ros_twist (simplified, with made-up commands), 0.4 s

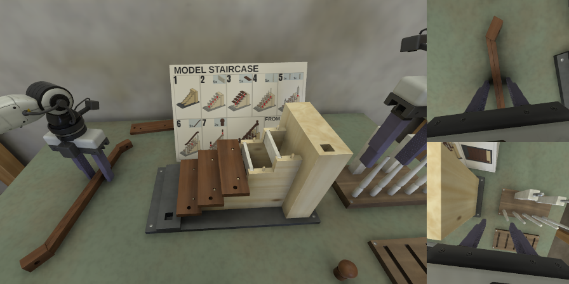R 390 -380 909, 0 0 -100, 0 -100 0, 68. L 539 302 736, 0 0 -100, -20 -98 0, 50. Base. Head -5 42. Camera 153 -7 1194, 74 -6 -67, -8 -100 0

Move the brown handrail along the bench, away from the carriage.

right_twist: {linear: {x: 0.000, y: 0.000, z: 0.000}, angular: {x: 0.00, y: 0.00, z: 0.00}}
right_gripper: {position: 0.068}
left_twist: {linear: {x: 0.000, y: 0.001, z: -0.001}, angular: {x: 0.00, y: 0.00, z: 0.00}}
left_gripper: {position: 0.010}
cmd_vel: {linear: {x: 0.000, y: 0.000}, angular: {z: 0.000}}
head: {pan: 0.00, tilt: 0.00}
